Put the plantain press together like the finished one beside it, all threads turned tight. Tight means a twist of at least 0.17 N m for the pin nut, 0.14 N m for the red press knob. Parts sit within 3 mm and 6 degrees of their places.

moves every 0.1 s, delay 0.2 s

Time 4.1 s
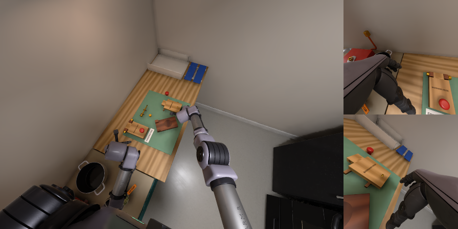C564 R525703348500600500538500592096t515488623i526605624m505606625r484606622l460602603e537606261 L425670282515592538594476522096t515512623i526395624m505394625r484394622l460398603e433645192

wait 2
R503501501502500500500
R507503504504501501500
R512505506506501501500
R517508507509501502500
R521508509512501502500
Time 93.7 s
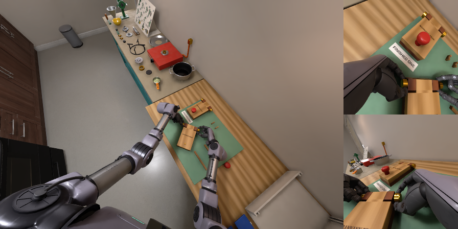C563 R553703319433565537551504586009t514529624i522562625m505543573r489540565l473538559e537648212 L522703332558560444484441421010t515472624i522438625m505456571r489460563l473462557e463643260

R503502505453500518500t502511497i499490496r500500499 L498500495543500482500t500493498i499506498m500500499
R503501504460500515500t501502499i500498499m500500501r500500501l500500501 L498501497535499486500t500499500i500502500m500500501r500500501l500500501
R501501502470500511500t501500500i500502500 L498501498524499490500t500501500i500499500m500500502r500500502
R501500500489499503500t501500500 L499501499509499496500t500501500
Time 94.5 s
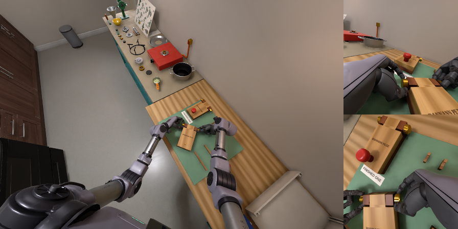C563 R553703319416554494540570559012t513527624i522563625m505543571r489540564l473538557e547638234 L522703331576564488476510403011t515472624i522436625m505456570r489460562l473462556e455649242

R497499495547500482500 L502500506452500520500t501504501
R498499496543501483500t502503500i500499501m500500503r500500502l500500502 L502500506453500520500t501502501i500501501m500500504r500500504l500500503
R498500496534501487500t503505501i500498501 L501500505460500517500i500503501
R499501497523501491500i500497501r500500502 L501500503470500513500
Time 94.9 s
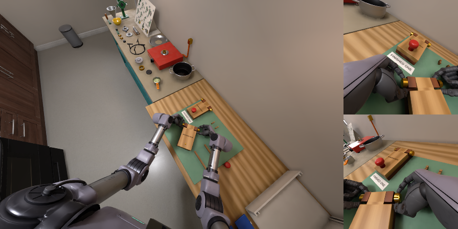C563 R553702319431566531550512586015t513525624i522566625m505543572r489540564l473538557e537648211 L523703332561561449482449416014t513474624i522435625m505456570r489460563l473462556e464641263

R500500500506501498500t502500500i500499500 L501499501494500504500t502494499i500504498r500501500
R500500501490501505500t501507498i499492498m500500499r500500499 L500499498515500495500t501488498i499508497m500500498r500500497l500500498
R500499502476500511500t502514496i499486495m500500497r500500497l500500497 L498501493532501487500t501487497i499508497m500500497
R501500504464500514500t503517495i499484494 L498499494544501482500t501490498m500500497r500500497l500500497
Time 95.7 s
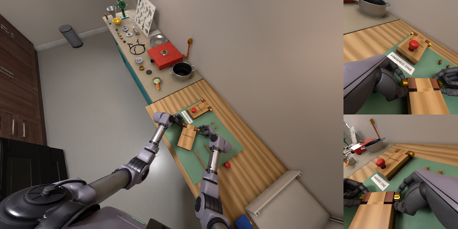C563 R553703319423563513547542577008t513530624i522561625m505543571r489540562l473538556e543643226 L522702332568566469477480405009t515471624i522438625m505456570r489460562l473462556e458648246

R501502500473500510500i499487495m500500497r500501497l500501498 L498502498521499491500t501486496i499513495m500500497r500499498l500499498
R501500500485499505500t505516496i499488496m500500497l500501498 L498501499512499495500t501485496i499514495r500499498l500499498
Rt504509498i500495498m500500497r500501497l500501498 Lt501484495i499515494m500499498r500499498
Rt503504499i500498499m500501498r500501499 Lt501483495i499516494m500499498r500499498l500499498
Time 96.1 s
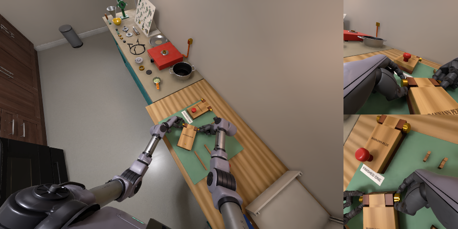C563 R553703320413547487536580548008t513529624i522561625m505544567r488541559l473538554e554629245 L522702332579561495478521405009t515471624i522438625m505456566r488459559l473461554e452650240

R500499500500500500500m500501500r500501500l500501500
Ri500496499m500500502r500500502l500500501 Lt501483495i499517493m500500498r500499499
Rt501506498i499493498
R501500501t501505499i500495499m500500501r500500501 L499501500500500501500t500489497i499512496
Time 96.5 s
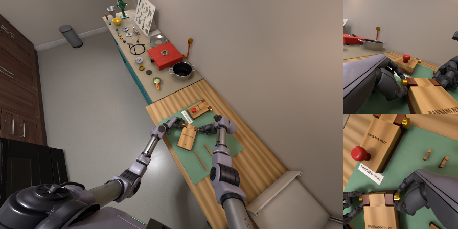C563 R553703319413547486535581547010t514529624i522563625m505544565r488542557l473539552e554628246 L522702332579561496478522405009t515470624i522438625m505455564r488458557l472460552e452650240

R501500500502501499500t500501500i500499500m500500499r500500499l500500499 L499501501498500502500t500497499i500503499m500500501
R501499499508501497500t500499500i500501500 L499501502495501503500t500501500i500499500r500501500
R500499498518501493500 L499501501488501505500
R499498497529500488500t500499500i500502500 L500500502479501509500t500501500i500499500
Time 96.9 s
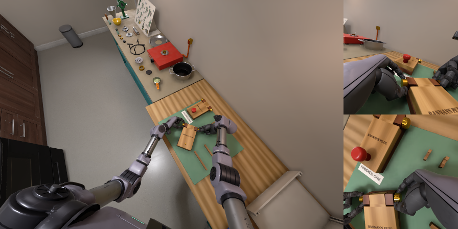C563 R553703319413548487537580548011t514528624i522563626m505544566r488542558l473539553e552631243 L522702332579562494477520405010t515471624i522437625m505455563r488457557l472460552e452650241

R498498495539500484500t500499500 L502499503467500514500t500501500
R497499494545500482500t500497500i500504500 L502500505458500518500t500503500i500497500
R497500495546500482500 L502501506453499520500t500504500
R497500496542500484500t501503500i500497500m500500509r500499509l500499507 L502501506454500520500t501499500i500501500m500501510r500502509l501502508
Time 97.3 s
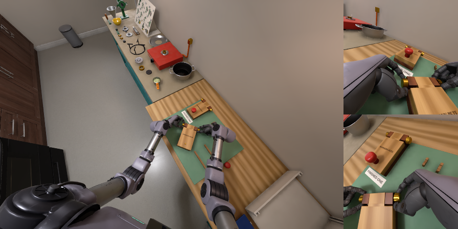C563 R553702319424564512548544576013t514527624i522565626m505544566r488542557l473539552e540645220 L522703332569566470476482405012t515472624i522435625m505455564r488458557l472460552e459647250

R499501496533501487500t502505499i500496499r500499508 L502500505459500518500t501499500i500501500
R500501498523501492500t502512497i499489497m500500505r500499505l500500504 L501499503471501513500t502491499i499508498m500501507r500501506l500501505
R500501500506501499500t502517495i499484494m500500497r500500497l500501498 L500499501494501503500t502485496i499514495m500500498r500499499l500500499
R501500501490500505500t501515496i499486495m500500497r500500497 L499499499516500494500t502482495i499516494m500500497r500500497
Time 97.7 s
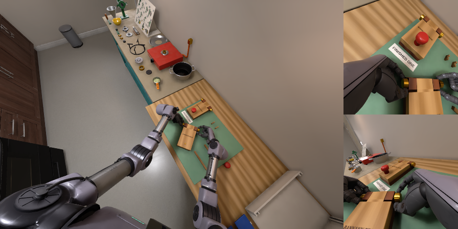C563 R553702319438564546552490585011t515528624i522564625m505544573r489540565l473538558e537649206 L522703332554552434489426433012t515473624i522435625m505457573r489460564l473462558e468634276

R500500502475500510500t502515496i499485495m500500497r500500497 L498500495533500487500m500500497r500500497l500500498
R502500504464500515500t503516495m500500497r500500497l500500498 L498499495543500482500i499515495m500500497r500500497l500500498
R503501505455500518500t504517495i499485495l500500498 L498499494548500480500m500500497l500500498
R503502505451500519500t504516495i499486495m500500497r500500498 L498499494548500479500i499514495m500500497r500500497l500500498
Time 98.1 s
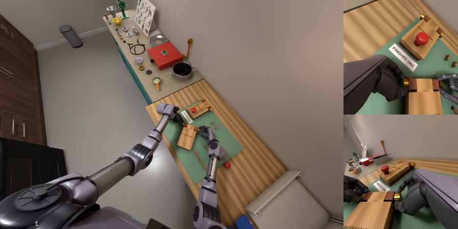C563 R553702319432565534552509585008t513530624i522562624m505544570r489540561l473539555e538648214 L522703332558562447482447417008t514470624i522438624m505457570r489460562l473462556e463644258

R503502504454500517500t502508498i500494498m500500499r500501500 L498500495541500483500t501493498i500507498m500500499r500500499l500500499
R502502503463500514500t500501500i500501500m500500502r500500502l500500501 L498501497530499487500t500501500i500501500m500500502r500500502l500500501
R502501501477499508500t500501500 L499501499518499492500i500500499r500500502
R500500499500499499500t500500499i500502500 L499500500500499499500t500501500i500500499
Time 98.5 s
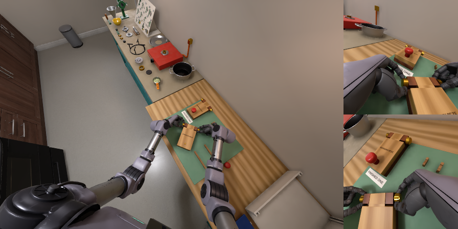C563 R553702319416554496541569559009t513529624i522561624m505544567r488541559l473539554e550635238 L522703332575565486475508403008t515470624i522437625m505457567r488459559l473462554e453650241

R499500497519500492500i500501500l500500501 L500500501485500506500t500501500
R497499495535500486500t500499500i500502500 L501499502471500512500t500501500i500499500
R497498495544500482500t500498500i500502500 L502499504461500516500
R497499494548500481500t501498500 L502500505454500520500
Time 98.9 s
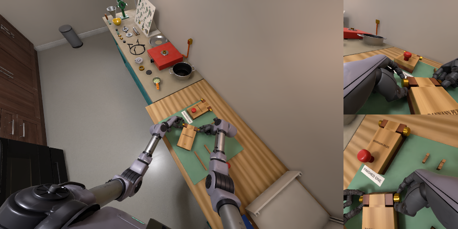C563 R553703319417556498543565563011t513528623i522564625m505544569r489540561l473539555e545641230 L522703332574565484476503403011t515472624i522435624m505457569r489459561l473462556e456649244

R497500495545500482500t502501501i500501501m500500505r500500505l500499504 L501502505452500521500i500497501m500500505r500501505l500500504
R499499497536501486500t502504501i500503501 L501501506458500518500t500496500i500496501
R500500497528501489500 L501500505465500515500t501495499i500503499m500500503l500500503
R500501498513501495500t502503499i500497499 L500500501484501507500t502488497i499512497m500500498r500499498l500500498
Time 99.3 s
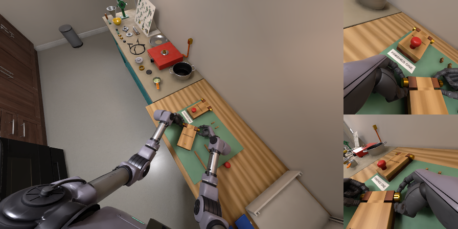C563 R553702319434565537552503586013t514527624i522566625m505543572r489540563l473538557e536649209 L522703332557559443484439422012t514472624i522433625m505457572r489460563l473462558e466639268

R501501500495501502500t501509497i499488497m500500498r500500498l500500499 L500498500508501498500t502484495i498517495m500500497r500500497
R500499503481500509500t502515495i499483495m500500497r500500497l500500497 L499500496527500490500t502486496i499511497m500500497r500500497
R501499504468500514500t502517495i499484495m500500497 L499499495540500484500t502485496i499512496m500500497r500500497l500500498
R502500504459500517500t503517495i499485495m500500497r500500497 L498499495547500480500m500500497l500500498
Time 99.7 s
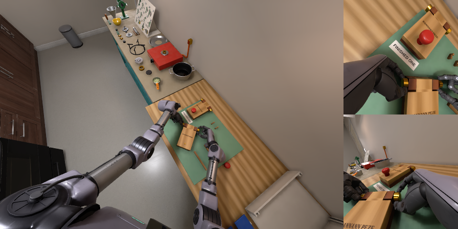C563 R553703319437564544552494585009t514530624i522564625m505544573r489540565l473538559e536649209 L522703332554555436487431429008t515469623i522437624m505457571r489460563l473462557e466639267

R503500505453500518500m500500497r500500497l500500498 L498499494549500479500t502483495i499513496m500500497r500500497l500500498
R503501505454500518500t503511497i499490497m500500498r500500499 L498500495544500481500t501489497i499509497m500500499r500500499
R503501504460499515500t501503499i500498499m500500501r500500501l500500501 L499501497534499485500t500498499i500502499m500500501r500500501l500500501
R502501503469499511500t501500500i500501500m500500502r500500502 L498501498524499490500t500501500i500500499m500500502
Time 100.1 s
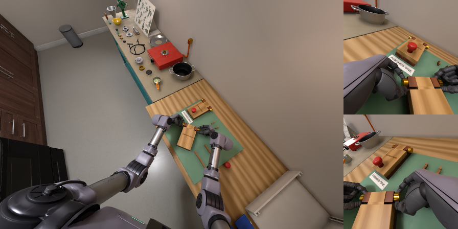C563 R553703319421561507547552572008t513530624i522562624m505544569r489540561l473538556e545641230 L522702332570567475475490404007t514469623i522436625m505457567r489460560l473462555e456649244

R501500500490499503500t501500500i500502500m500500502l500500501 L499500499508499497500t500501500i500499500
R499499499512500495500t501500500 L500500501491500503500t500501500
R497500494530500488500t501500499i500502500 L501499502476500509500t500501500
R497498495541500483500t500499499 L501499504465500514500
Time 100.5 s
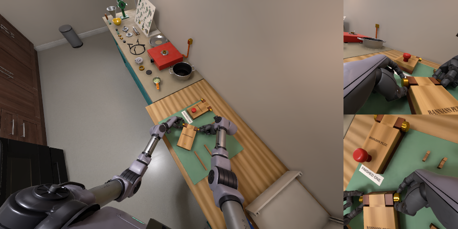C563 R554702320414551491539575553011t513528624i522564624m505544571r489540563l473538557e550635238 L522702332577563491476516404010t514471624i522435624m505457569r489460561l473462556e453650241

R498498495547500481500 L502499505456499519500
R497499495548500481500t501498501i500504501m500500503r500500503l500500502 L502502506451500521500t501502501i500497501m500500503r500500503l500500502
R498500496542500484500t502502501i500500501l500500503 L502501506454500520500t501498501m500500505r500500505l500500504
R499500496531501488500i500498501m500500503 L500500505462501517500t502497500i500502500r500500504l500500503
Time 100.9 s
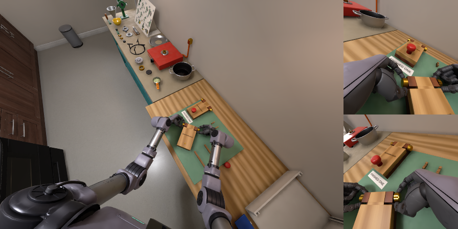C563 R553702319428566524551525582013t513527623i522566624m505544571r489540563l473538556e538647214 L522703332564564458479461410011t514472624i522434625m505457569r489460561l473462556e462644258

R500500497519501492500t502504500 L500500502475501511500t502489497i499511497m500500499r500499500l500500499
R500500499502501499500i500495500 L500499500499500501500t503483494i499518494m500500497r500500497
R501500501487500506500t500505499i499495499m500500499 L500499498519500493500t502485495i499514495
R501499503473500512500t500512497i499488496m500500497r500500497l500500498 L499499495535500486500t502488497i499510497m500500497r500500497l500500498
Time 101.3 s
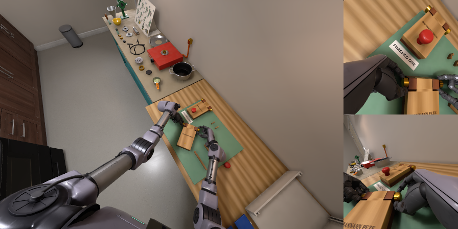C563 R553702319439563548552486584011t515529624i522566626m505544574r489540566l473538559e536649206 L522703332552550431490423437008t514469624i522436625m505457572r489459565l473462558e468634275

R502500504462500515500t502518494i499483493 L499498496545500481500t502487496i499512496m500500497r500500497l500500498
R503500505455500518500m500500497r500500497l500500497 L498499494548500480500t503485496i499514496m500500497l500500498
R503502505451500519500t504519494m500500497r500500497 L498499494547500480500i499515495m500500497r500499497l500500498
R503501504457500516500m500500497l500500498 L498500496538500484500i499516495m500500497l500499498
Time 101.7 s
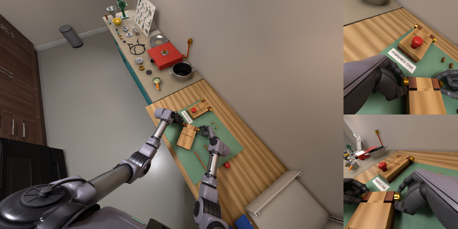C563 R553702319427565522550530581007t514531624i522563625m505544572r489540563l473538557e541645221 L522703332564566461478467408007t514468623i522436625m505457569r489460561l473462555e459647250

R502501503464500513500i499486495m500500497r500500497l500500498 L498501497529499487500i499517494m500500497r500499497l500499498
R502501501476499509500t505519494m500500497r500501497l500500498 L499500499518499492500
Lt502486495m500499498r500499498l500499498
R501500499i499485495m500500497r500501497l500501498 L499500500503500498500
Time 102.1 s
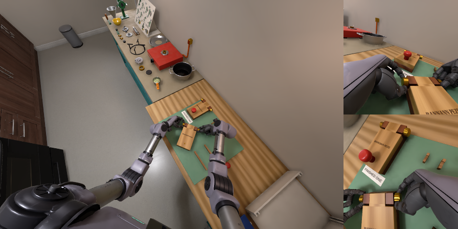C563 R553702319413549490538578550007t513531624i522562624m505544568r489540560l473538555e553630244 L522703332578563493476518404006t515467624i522435625m505457565r488458558l473461553e452650241

R500500499500500499500
hold
Ri499484494m500501498r500501499l500501498
R501500500501500500500t502509498i499491498m500500499l500500499 L500499501499501501500t501492498i499508498
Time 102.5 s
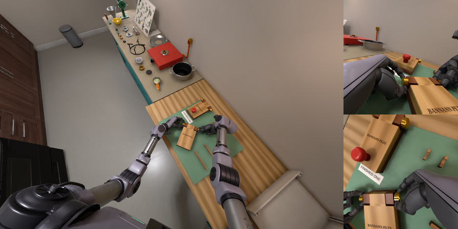C563 R553702319413547486536581546007t514532624i522563625m505544565r488542557l473539553e553629245 L522703332579561496477523405007t514468624i522436625m505456563r488458556l472461551e451650241

R501500500503501499500t500499500i500499500m500500501r500500501l500500501 L500499502497501502500t500499500i500500501
R501500500511501496500i500501500r500499501 L501499503492501503500t500501500i500499500
R500500498521501491500 L501499502485501506500
R499499497532500487500t500500499i500501500 L502499503475501510500t500500499i500499499
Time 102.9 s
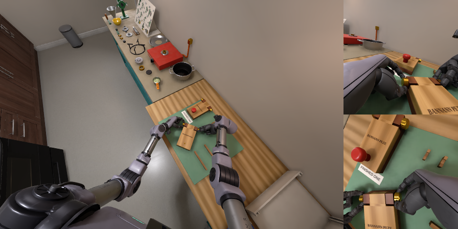C563 R553702319413548488537579548009t513530624i522564626m505544564r488542557l473539552e552632242 L522703332578562493476520405009t514469624i522435626m505456563r488458556l472460551e452650242

R497499495541500483500i500502500 L502499504465500515500t501500500i500499500
R497498495547500481500t500498500i500503500 L503500505456500520500t500502500i500498500
R497499495546501481500t500498500i500502500 L502501505453500522500t501502500
R499500496539501484500t502498500i500497500m500500509r500499509l500499506 L502501506455500520500i500502500m500501511r500502510l501502508
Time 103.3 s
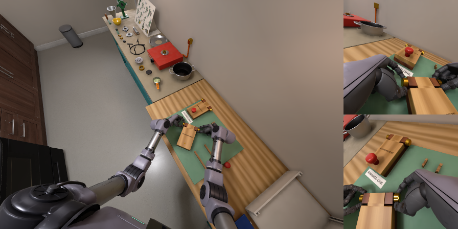C563 R553702319425564515550540577012t514528624i522565625m505544565r488541557l473539553e539646219 L523703332568566467475478406011t514471624i522433625m505456563r488458556l472460551e460646253

R499500497529501488500t502499500 L501501505464501516500t501501501
R500501498519501493500 L500500503475501512500t501502501i500503501
R500500500504500499500t501504500i500497499m500500502r500500502 L500499500496501503500i500504500
R501500501490500505500t501512498i499491497m500500498r500500498l500500498 L499499497515500494500t501495499i500503499
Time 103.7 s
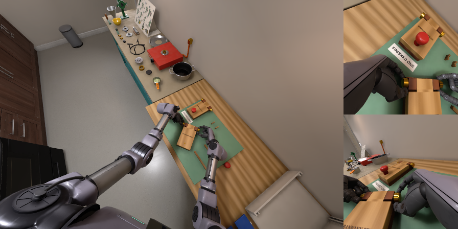C563 R553702319439564547553488584013t515526624i522564625m505544573r489540565l473538558e536649206 L523703333552552432488426434012t514473624i522435625m505457573r489460565l473463558e469632278

R500499502479500510500t501518495i499485494m500500497r500500497 L499501494529500487500t500498500i500502500
R501500503467500514500t502517495i499485494m500500497r500500497 L499499495540500482500i500501500
R502500505458500517500t502516495i498484494m500500497r500500497l500500498 L499500494547500480500t500491498i500508498m500500498r500500499l500500499
R503501504452500519500m500500497r500500497l500500498 L498500492548500479500t501484496i499514495m500500497r500500497l500500497
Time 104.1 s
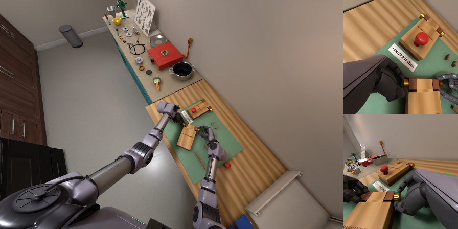C563 R553702319433565537553507584008t514530624i522562625m505544572r489540564l473538557e537648213 L523702333557561445481444419012t516474625i522437625m505457574r489460566l473463559e463643261

R503502504454500518500t502509498i499491498m500500499r500500499l500500499 L498500495542500482500t500491498i499508498m500500498r500500498l500500499
R502501504462500515500t501501500i500499500m500500502r500500502l500500501 L498500497532499486500t500501500i500501500m500500501r500500501l500500501
R502500502474500510500t501500500i500501500 L498500498521499490500t501503500i500499500m500500502
R500500500497499501500i500502500 L499500500502499498500t501503500i500499500m500500502
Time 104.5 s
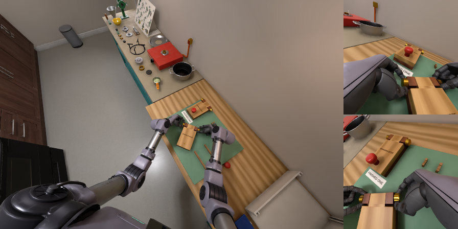C563 R553703319417555498543567560009t513529624i522561625m505544569r489540561l473538556e549636237 L523703332574565484474506404009t515471624i522437626m505457572r489460564l473463557e454649243

R499499498518499492500t500500499 L500500501486500506500t500503500i500498500
R497500495535500485500t500499500i500501500 L502499502471500512500t500502500i500498500
R497499494545500481500i500501500 L502500504461500517500t500504500i500497500
R497499494548500480500t500499500 L502500506454499520500
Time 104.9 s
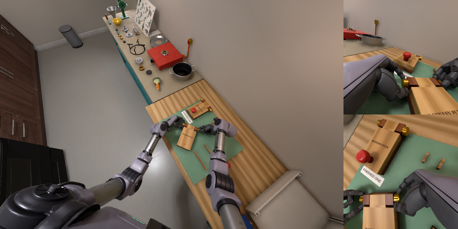C563 R553702319418557499544565562011t514528624i522563625m505544571r489540563l473538557e545641230 L523703332574565483474504404013t515474624i522435626m505457574r489459566l473463559e456649245

R497500494546500481500t501498501i500501501m500500503r500500503l500500503 L502501506452500522500t500498500i500503500
R498500496536501485500t501499501i500500501 L501501505458500519500t501495500i500505500
R500500498526501489500t502504499i500497499m500500502r500500502l500500502 L502500504467500515500t501495500
R500500499515501494500t502513497i499489496m500500498r500500498l500500498 L501500501480500509500t501496500
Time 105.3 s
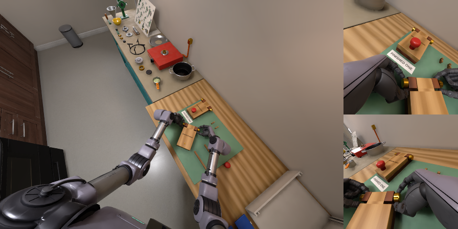C563 R553702319435566538553504585013t514527624i522565625m505544573r489540565l473538558e536649209 L523703332557559442482440422014t514475624i522435626m505457574r489459566l473463559e466638269

R500501499500501501500t502520495i498483494m500500497r500500497 L500498500501501500500t501496499i500505498
R500499500489500506500t501514497i499487496m500500497r500500497 L499499498518501493500t501491498i499512496m500500497r500500497l500499498
R501499502477500511500t501509498i499490497m500500497r500500497l500500498 L499500495532500487500t501493498i499510497l500500497
R502500504465500515500t502506499i499492498m500500497r500500497l500500498 L499498496542500482500t500491498i499510497m500500497r500500497
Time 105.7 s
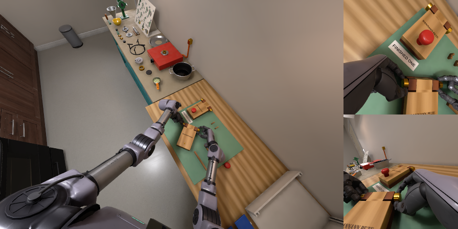C563 R553702319438563547554490584009t514530624i522563625m505544572r489540564l473538557e536649207 L523703333552553433487427432010t515472624i522437626m505457574r489459566l473463559e467636272

R503500505456500518500t502507498m500500497l500500498 L497498494547500479500t501489497i499511496m500500497r500500497l500500498
R502501505452500519500t502509498i499490497m500500497r500500497l500500498 L498499495546500479500t501488497i499512496m500500497l500500498
R503501505455500518500t501505499i500496499m500500499r500500499l500500499 L498501495540499482500t501494499i500506498m500500499r500500499l500500499
R502501504462499515500t500501500i500501500m500500502r500500501l500500501 L498501497531499486500t500501500i500501500m500500502r500500502l500500501
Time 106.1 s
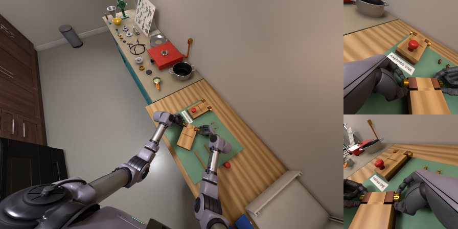C563 R553703319424563515550542576010t514529624i522563625m505544568r489540560l473538555e543643226 L523702332567567468475480405009t514471624i522438625m505457570r489459562l473462556e458648247

R501500501479499508500t501500500r500500502 L499501498516499493500t500501500i500499500
R500499500502499498500i500502500 L499501501498500500500t500502500
R499500497522500490500t501500500i500501500 L501500501482500507500i500499500
R497499495537500484500t500499500i500502500 L501500503468500513500t500502500i500499500
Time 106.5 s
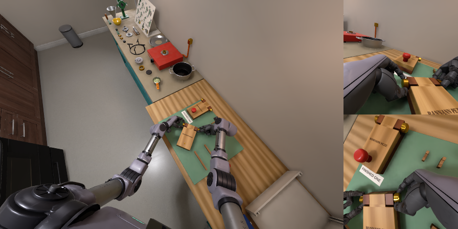C563 R553702320414550491539577551012t513528624i522564625m505544569r489540561l473538556e550634239 L523702332577563492475518405011t514473624i522437626m505457571r489459563l473462556e453650242

R497498495545500481500t500498499 L502500504459500518500t500503500i500497500
R497499495547500481500 L502500506454500521500t501503500
R497500495544500482500t502504500i500499500m500500505r500500505l500500504 L502500506453500522500t501498501i500503500m500500503r500501503l500500503
R499500496533501486500t502504501i500496501 L501501505461500518500t502495500
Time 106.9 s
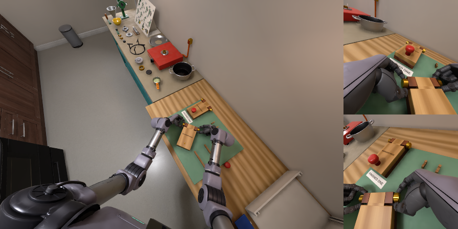C563 R553702319427565521551532580014t514526624i522566625m505544570r489540561l473538556e538647216 L523703332565565461476468408014t514475624i522435626m505457571r489459563l473462556e462645257

R500500497525501490500 L501500504468500514500t501495500
Rt501501500i500498500m500500501 L500500501484500507500i500503499
R501500500498501502500t501508498i499492497m500500498r500500499l500500499 L500498500505501499500t501493498i499508497m500500498r500499498l500500499
R500500501486500507500t500510497i499491496m500500497r500500497l500500497 L499500496521501492500t501492498i499509497m500500497r500500497l500500497
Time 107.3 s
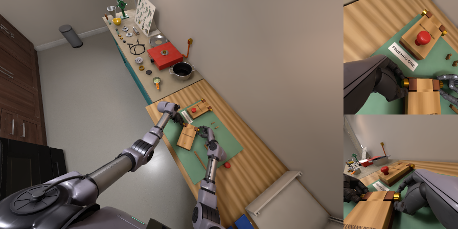C563 R553702319439563549553486584010t515529625i522564627m505544574r489540566l473538560e536650206 L523703333551550430489423437010t514472624i522437626m505457574r489460566l473462559e469631278

R500500503474500511500t500506498i500496498m500500497 L499499495534500486500t501492498i499509497m500500497
R502500505463500515500t502507498i500495498m500500497r500500497 L499498496543500481500t501490498i499511497m500500497r500500497
R503500505455500518500t502510498i499492498m500500497r500500497l500500498 L497499494547500479500t501488497i499512496m500500497r500500497l500500498
R503501505452500519500t503512497i499490497m500500497l500500498 L498500495546500479500t502486496i499514495m500500497l500500498
